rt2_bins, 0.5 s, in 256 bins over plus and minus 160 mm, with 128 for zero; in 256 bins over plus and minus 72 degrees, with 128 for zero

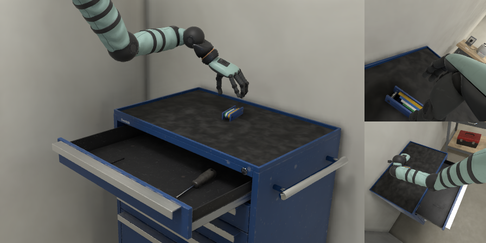R 589 -119 208, 19 -3 -98, 35 -93 10, 74, tips 15 2 124, 24 91 126, 5 91 125, -15 91 121, -37 90 109. Base. Camera -679 -1150 691, 66 67 -35, 71 -70 1

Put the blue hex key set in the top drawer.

0 139 130 102 127 141 133 94 128 133 128 128 123 128 128 122 128 128 121 128 129 121 129 128 128 128
